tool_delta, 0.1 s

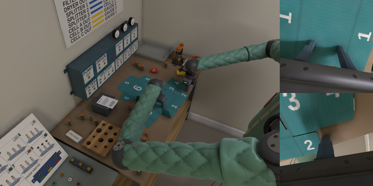R 347 1022 1113, 0 100 -1, 60 1 80, 0. L 137 1017 975, 18 95 25, 81 0 -59, 60. Camera 1034, 1 69 73, 100 -1 0

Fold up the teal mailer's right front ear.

R499494505500500500501 L498502510500500500501
